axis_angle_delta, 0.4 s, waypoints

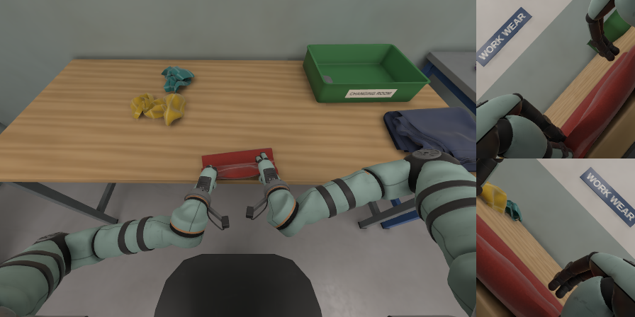R 436 -70 33, 54 8 -84, 83 12 55, 39, tips 13 14 105, 18 65 105, 4 65 105. L 412 73 29, 54 -7 -84, -83 12 -54, 0, tips 12 -31 106, 16 -44 106, 2 -43 107. Base. Head 0 48. Camera 147 0 533, 55 0 -84, 0 -100 0

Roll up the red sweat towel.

right position: -0.4 -0.1 -0.3; gripper: 2.5; thumb: 0.0 0.7 0.0; index: 0.0 -0.8 0.0; middle: 0.0 -0.8 0.0
left thumb: 0.2 -2.3 -0.8; index: 0.1 1.2 -0.5; middle: 0.2 0.9 -0.5
base: 0.0 0.0 0.0
head: -0.1 0.0
